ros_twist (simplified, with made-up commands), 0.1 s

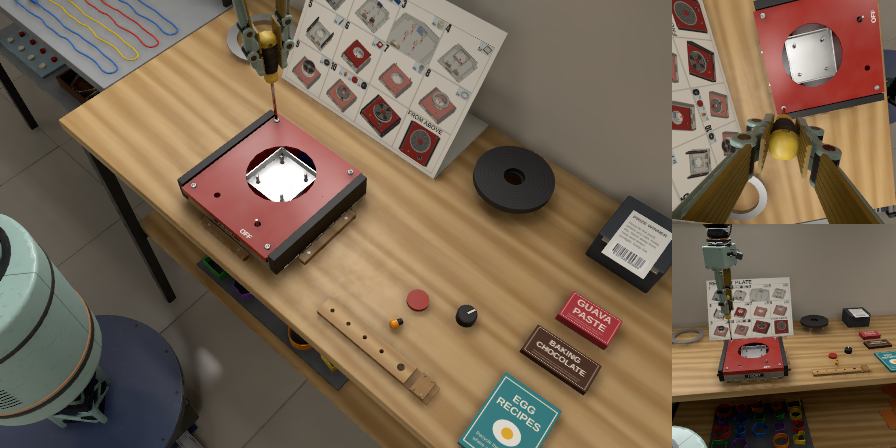R 297 -562 223, 0 0 -100, -35 94 0, 30. Base. Camera -534 -585 947, 54 -6 -84, -12 -99 0

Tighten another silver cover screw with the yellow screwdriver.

twist: {linear: {x: 0.001, y: 0.000, z: -0.003}, angular: {x: 0.01, y: 0.00, z: 1.34}}
gripper: {position: 0.020}
cmd_vel: {linear: {x: 0.000, y: 0.000}, angular: {z: 0.00}}
